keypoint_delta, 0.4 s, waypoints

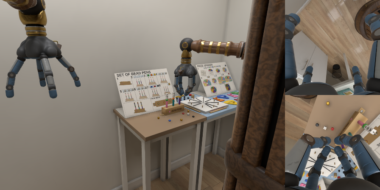R 254 277 973, 0 100 1, -27 -1 96, 20, tips 0 -19 178, 20 0 179, 0 20 179, -20 0 179. L -359 135 586, 0 100 0, 79 0 62, 195, tips 0 110 179, 110 0 179, 0 -110 179, -110 0 179. Base. Camera 1225, -1 28 96, 100 2 0

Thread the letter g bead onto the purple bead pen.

R526575483496499491506500502t500500500i500500500m500500500r500500500 L500500501500501500500500500 B500500500
